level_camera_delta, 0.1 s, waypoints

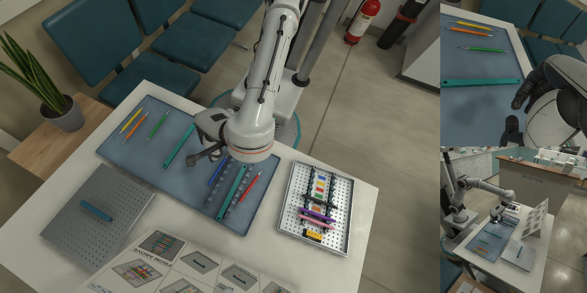R -16 619 321, -5 100 -4, -40 1 92, 2, tips 25 49 155, 26 84 157, 9 61 105, -14 57 93, -30 56 85. Base. Camera 682, 4 88 47, 100 -4 0

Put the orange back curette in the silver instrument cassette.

R436499529506483504499t500500500i500500500m500500500r500500500l500500500 B500500500
